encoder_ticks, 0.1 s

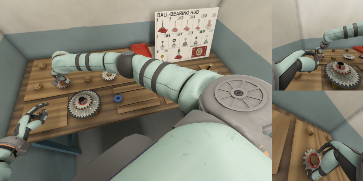R joints 74 12 -67 46 68 -53 41, 623 38 39, -2 1 -100, 89 46 -1, 39, tips 13 4 101, 12 73 101, 5 37 53. L joints 0 23 -13 137 50 -72 66, 387 110 137, 17 -68 -71, -98 -5 -19, 0, tips 28 -65 80, 24 -92 101, 4 -34 54. Torso joints 281. Base. Camera 93 -42 577, 41 -34 -84, -58 -81 5
2886,2180,1282,2568,2824,1450,2518,39,13,4,101,12,73,101,5,37,53,2048,2311,1903,3610,2618,1232,2794,0,28,-65,80,24,-92,101,4,-34,54,281,0,0,2048

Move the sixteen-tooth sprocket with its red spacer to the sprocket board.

2885,2177,1282,2561,2825,1452,2513,41,13,3,102,12,76,102,5,37,53,2049,2311,1903,3609,2619,1231,2794,0,27,-66,80,24,-92,101,4,-34,54,281,0,0,2048
